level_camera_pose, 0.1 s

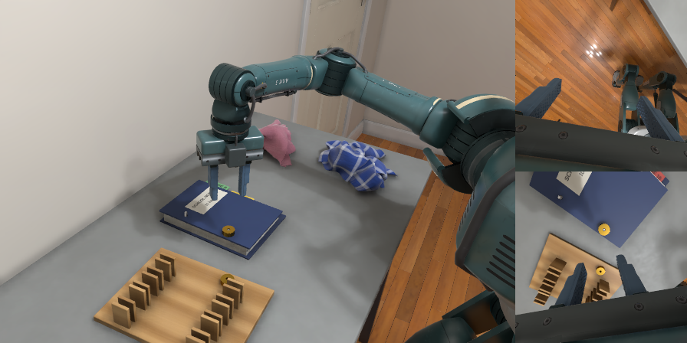R -23 486 717, 0 100 0, 94 0 33, 44. L 250 350 120, 0 100 0, -8 0 100, 110. Base. Camera 645, 3 52 85, 100 -7 0
R494622429500600500594500533044 L563588280500600500492500600110 B500500500

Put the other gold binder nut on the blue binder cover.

R494618424500600500569500572044
